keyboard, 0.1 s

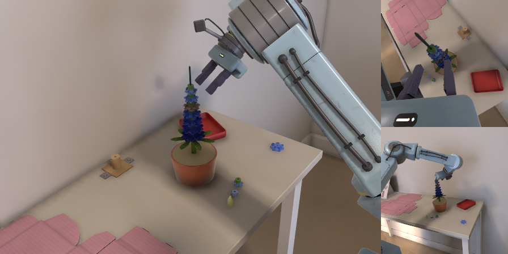R 8 413 864, -70 64 -33, -43 -1 90, 44. Camera 665, -2 53 85, 100 4 0

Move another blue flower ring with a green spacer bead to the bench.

> a10 s6
